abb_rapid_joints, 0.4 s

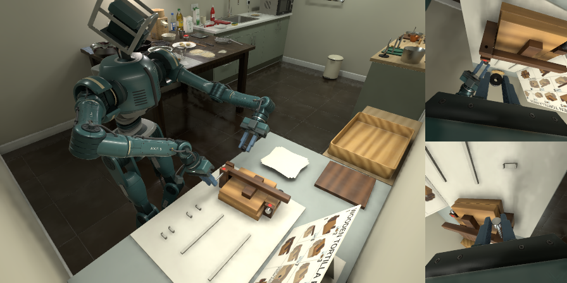R joints 99 45 -121 107 66 -39 -11, 523 -152 107, 44 28 -85, -90 13 -42, 21. L joints 67 13 -45 50 -84 86 108, 591 16 193, -11 -78 -62, 99 -15 1, 26. Torso joints 467. Base. Camera 850 -778 824, -37 72 -59, 89 46 1
T_ROB_R: MoveAbsJ [99.4,45.3,-120.7,107.3,66.2,-38.8,-10.9], vmax, fine, tool0;
T_ROB_R: g_MoveTo 21.0;
T_ROB_L: MoveAbsJ [66.6,12.6,-44.8,50.2,-84.0,85.6,108.1], vmax, fine, tool0;
T_ROB_L: g_MoveTo 25.7;
Set_torso [466.8];
Set_base [0.0,0.0,0.0];

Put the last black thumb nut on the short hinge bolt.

T_ROB_R: MoveAbsJ [99.7,43.4,-121.2,106.9,65.6,-38.6,-8.9], vmax, fine, tool0;
T_ROB_R: g_MoveTo 16.6;
T_ROB_L: MoveAbsJ [66.5,12.6,-44.8,50.1,-84.0,85.5,107.9], vmax, fine, tool0;
T_ROB_L: g_MoveTo 0.0;
Set_torso [468.4];
Set_base [0.0,0.2,0.0];
